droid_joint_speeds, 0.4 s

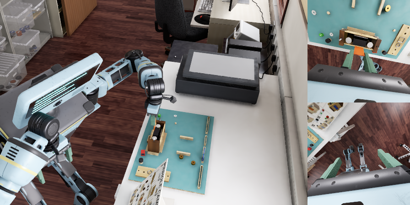R joints 140 31 -58 119 -55 115 -80, 339 -133 333, 0 0 -100, 0 -100 0, 110. L joints 110 94 -63 131 -79 100 -117, 339 422 154, -2 -1 -100, 43 -90 0, 30. Torso joints 300. Base. Camera 1047 -508 1257, -46 61 -65, 79 62 1

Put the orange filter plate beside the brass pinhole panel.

[0.00, 0.00, 0.00, 0.00, 0.00, 0.00, 0.00, 0.00, -0.08, 0.16, -0.25, 0.25, -0.17, -0.30, 0.05, 0.78, 0.000, 0.000, 0.000, 0.000]
